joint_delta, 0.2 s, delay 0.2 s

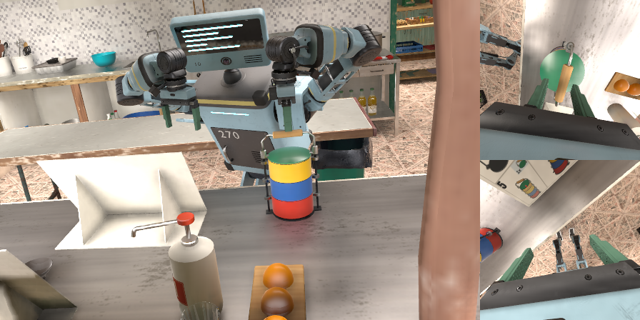R joints 138 10 -73 86 -69 111 -97, 432 -2 253, 0 0 -100, 0 -100 0, 110. L joints 17 132 29 101 133 -94 -34, 412 369 275, 0 0 -100, 88 48 0, 44. Torso joints 403. Base. Camera 1458 906 659, -76 -52 -38, -52 85 -11

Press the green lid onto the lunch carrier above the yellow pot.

R500500500499500500499500 L601493516566558442568500 B500500500
